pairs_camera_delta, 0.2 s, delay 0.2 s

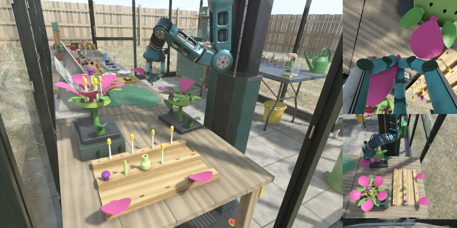R -87 -162 975, -10 87 47, 44 47 -77, 6, tips 0 -14 152, 4 3 148, -13 7 152. Base. Camera 509, 4 -91 -41

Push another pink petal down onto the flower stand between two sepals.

position x=+47 y=-23 z=+52 rotation rx=-0.8 ry=+13.9 rz=+11.1 grip=-6 thumb thumb_x=+0 thumb_y=+9 thumb_z=-4 index index_x=-4 index_y=-2 index_z=-2 middle middle_x=+11 middle_y=-8 middle_z=-7 | base forward=+0 left=+0 turn_left=+0.0
